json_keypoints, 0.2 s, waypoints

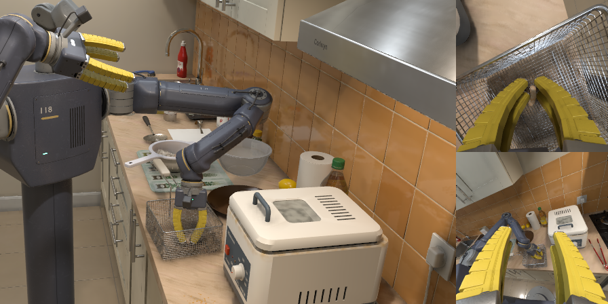R 471 -88 580, 25 92 -29, 80 -36 -47, 74. L 429 194 21, 20 -21 -96, -72 -69 0, 10. Camera 1429 -858 873, -60 72 -36, 74 66 8
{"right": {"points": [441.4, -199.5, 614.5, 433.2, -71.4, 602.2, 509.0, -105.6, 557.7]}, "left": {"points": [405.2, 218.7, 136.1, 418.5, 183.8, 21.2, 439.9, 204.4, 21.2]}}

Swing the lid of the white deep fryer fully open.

{"right": {"points": [455.8, -174.0, 603.1, 472.3, -54.2, 576.4, 514.7, -82.9, 543.4]}, "left": {"points": [404.3, 218.9, 135.6, 410.5, 176.4, 20.7, 447.0, 211.8, 20.8]}}
